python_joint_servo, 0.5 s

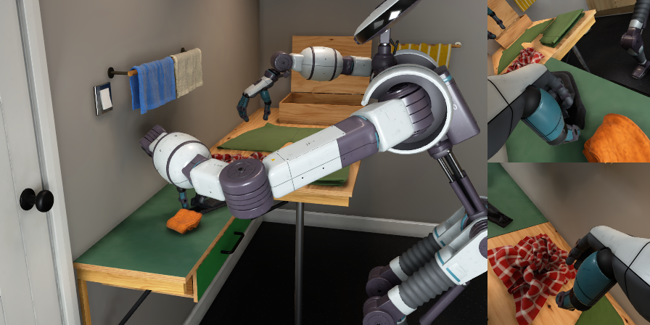R joints 101 84 -65 109 90 -59 0, 675 -465 981, -1 0 -100, 91 42 -1, 60, tips 21 17 153, 30 98 154, 6 98 154. L joints 97 40 -68 85 107 -84 -75, 731 137 833, 0 -1 -100, 42 91 -1, 44, tips 21 -26 153, 30 -90 155, 6 -91 154. Torso joints 377. Base. Camera 105 1658 1491, 27 -91 -31, -96 -28 -2
right.servo_j([1.763, 1.463, -1.131, 1.903, 1.568, -1.026, -0.008])
right.gripper.move(0.060)
right.move_thumb(0.021, 0.017, 0.153)
right.move_index(0.030, 0.098, 0.154)
right.move_middle(0.006, 0.098, 0.154)
left.servo_j([1.700, 0.702, -1.186, 1.484, 1.873, -1.463, -1.306])
left.gripper.move(0.044)
left.move_thumb(0.021, -0.026, 0.153)
left.move_index(0.030, -0.090, 0.155)
left.move_middle(0.006, -0.091, 0.154)
torso.move(0.377)
base.move(0.000, 0.000, 0.000)

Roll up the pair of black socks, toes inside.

right.move_index(0.029, 0.098, 0.154)
left.servo_j([1.719, 0.712, -1.167, 1.473, 1.886, -1.499, -1.311])
left.move_thumb(0.021, -0.025, 0.154)
